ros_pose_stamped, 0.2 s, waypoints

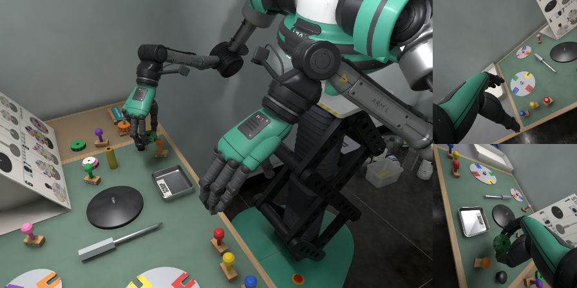R 484 -143 111, 0 0 -100, 75 66 0, 38, tips 15 19 124, 24 73 125, 6 73 125, -10 42 56, -22 42 51. L 447 288 269, 0 0 -100, -100 0 0, 96, tips 15 12 123, 21 -106 124, 4 -106 125, -12 -107 122, -28 -104 102. Base. Camera 648 613 640, -35 -71 -60, -89 46 -2
right_pose: {position: {x: 0.4839, y: -0.1425, z: 0.1114}, orientation: {x: -0.413, y: -0.911, z: 0.001, w: 0.001}}
right_gripper: {position: 0.0384}
right_thumb: {thumb_x: 0.0150, thumb_y: 0.0193, thumb_z: 0.1241}
right_index: {index_x: 0.0236, index_y: 0.0726, index_z: 0.1252}
right_middle: {middle_x: 0.0061, middle_y: 0.0727, middle_z: 0.1253}
right_ring: {ring_x: -0.0099, ring_y: 0.0424, ring_z: 0.0560}
right_little: {little_x: -0.0218, little_y: 0.0416, little_z: 0.0506}
left_pose: {position: {x: 0.4475, y: 0.2878, z: 0.2686}, orientation: {x: 0.707, y: -0.707, z: -0.001, w: 0.000}}
left_gripper: {position: 0.0960}
left_thumb: {thumb_x: 0.0151, thumb_y: 0.0120, thumb_z: 0.1231}
left_index: {index_x: 0.0211, index_y: -0.1057, index_z: 0.1242}
left_middle: {middle_x: 0.0040, middle_y: -0.1062, middle_z: 0.1253}
left_ring: {ring_x: -0.0125, ring_y: -0.1069, ring_z: 0.1215}
left_little: {little_x: -0.0281, little_y: -0.1044, little_z: 0.1022}
base: {forward: 0.0000, left: 0.0000, turn_left: 0.000}

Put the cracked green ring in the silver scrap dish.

right_pose: {position: {x: 0.4782, y: -0.0880, z: 0.1091}, orientation: {x: -0.324, y: -0.946, z: -0.003, w: 0.002}}
right_gripper: {position: 0.0236}
right_thumb: {thumb_x: 0.0163, thumb_y: 0.0298, thumb_z: 0.1225}
right_index: {index_x: 0.0234, index_y: 0.0673, index_z: 0.1244}
right_middle: {middle_x: 0.0060, middle_y: 0.0671, middle_z: 0.1239}
right_ring: {ring_x: -0.0104, ring_y: 0.0418, ring_z: 0.0568}
right_little: {little_x: -0.0214, little_y: 0.0417, little_z: 0.0504}
left_pose: {position: {x: 0.4476, y: 0.2880, z: 0.2684}, orientation: {x: 0.707, y: -0.707, z: 0.000, w: 0.001}}
base: {forward: 0.0000, left: 0.0001, turn_left: 0.000}
